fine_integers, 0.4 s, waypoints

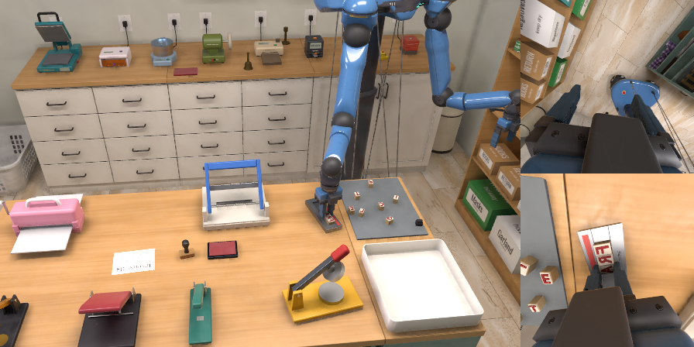R 453 -550 39, 0 -1 -100, -9 -100 1, 25. L 451 395 102, 0 0 -100, 0 -100 0, 94. Base. Camera 1581 -1397 1266, -72 36 -60, 44 90 0
45344,-54974,3867,31331,-1380,25,2484,45058,39526,10163,-31415,0,-2,9400,0,0,0

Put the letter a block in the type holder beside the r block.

45496,-54929,3837,31325,-1415,2,4184,45110,39535,10132,-31415,0,8,9400,2,-8,3
